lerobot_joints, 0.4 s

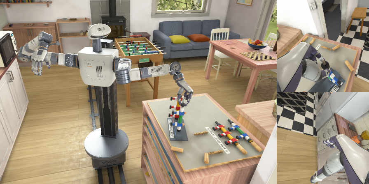R joints 116 73 -63 133 -81 104 -119, 360 -270 355, 0 0 -100, 100 0 0, 96, tips 15 -12 123, 21 106 124, 4 106 125, -13 107 122, -28 104 102. L joints 101 9 79 98 -64 -78 -29, 434 676 263, 38 -12 -92, -29 -96 0, 11, tips 16 -27 124, 15 -64 125, 7 -44 68, -10 -41 61, -21 -40 55. Torso joints 643. Base. Camera 1519 592 932, -86 -15 -49, -19 98 2
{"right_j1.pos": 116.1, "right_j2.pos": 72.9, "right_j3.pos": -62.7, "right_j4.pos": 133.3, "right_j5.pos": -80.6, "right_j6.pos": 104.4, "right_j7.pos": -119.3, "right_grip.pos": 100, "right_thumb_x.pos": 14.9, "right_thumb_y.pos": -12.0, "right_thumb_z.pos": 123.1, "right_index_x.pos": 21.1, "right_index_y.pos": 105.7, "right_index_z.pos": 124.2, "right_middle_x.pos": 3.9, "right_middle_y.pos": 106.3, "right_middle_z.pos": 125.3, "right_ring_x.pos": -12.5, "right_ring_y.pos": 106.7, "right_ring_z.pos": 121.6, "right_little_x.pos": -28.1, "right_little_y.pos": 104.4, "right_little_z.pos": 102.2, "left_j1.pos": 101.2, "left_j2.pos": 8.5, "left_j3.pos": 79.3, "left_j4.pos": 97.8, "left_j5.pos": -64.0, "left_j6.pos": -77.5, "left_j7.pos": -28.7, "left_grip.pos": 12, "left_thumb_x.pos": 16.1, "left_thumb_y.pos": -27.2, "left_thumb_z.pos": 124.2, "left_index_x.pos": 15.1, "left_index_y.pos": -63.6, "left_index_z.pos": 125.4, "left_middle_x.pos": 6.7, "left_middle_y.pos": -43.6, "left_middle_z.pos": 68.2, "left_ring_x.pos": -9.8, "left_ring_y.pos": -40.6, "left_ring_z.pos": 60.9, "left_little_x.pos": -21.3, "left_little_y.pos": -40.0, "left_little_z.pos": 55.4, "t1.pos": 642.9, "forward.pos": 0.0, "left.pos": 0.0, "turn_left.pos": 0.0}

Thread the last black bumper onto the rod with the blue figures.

{"right_j1.pos": 116.1, "right_j2.pos": 72.9, "right_j3.pos": -62.7, "right_j4.pos": 133.2, "right_j5.pos": -80.6, "right_j6.pos": 104.4, "right_j7.pos": -119.3, "right_grip.pos": 100, "right_thumb_x.pos": 14.9, "right_thumb_y.pos": -12.0, "right_thumb_z.pos": 123.1, "right_index_x.pos": 21.1, "right_index_y.pos": 105.6, "right_index_z.pos": 124.3, "right_middle_x.pos": 3.9, "right_middle_y.pos": 106.3, "right_middle_z.pos": 125.3, "right_ring_x.pos": -12.6, "right_ring_y.pos": 106.7, "right_ring_z.pos": 121.6, "right_little_x.pos": -28.2, "right_little_y.pos": 104.3, "right_little_z.pos": 102.2, "left_j1.pos": 99.5, "left_j2.pos": 7.8, "left_j3.pos": 80.5, "left_j4.pos": 99.0, "left_j5.pos": -62.7, "left_j6.pos": -76.0, "left_j7.pos": -28.2, "left_grip.pos": 14, "left_thumb_x.pos": 16.0, "left_thumb_y.pos": -24.9, "left_thumb_z.pos": 124.2, "left_index_x.pos": 15.1, "left_index_y.pos": -65.7, "left_index_z.pos": 125.5, "left_middle_x.pos": 6.6, "left_middle_y.pos": -43.6, "left_middle_z.pos": 68.4, "left_ring_x.pos": -9.9, "left_ring_y.pos": -40.4, "left_ring_z.pos": 61.5, "left_little_x.pos": -21.0, "left_little_y.pos": -40.0, "left_little_z.pos": 55.4, "t1.pos": 643.0, "forward.pos": 0.1, "left.pos": 0.0, "turn_left.pos": 0.0}
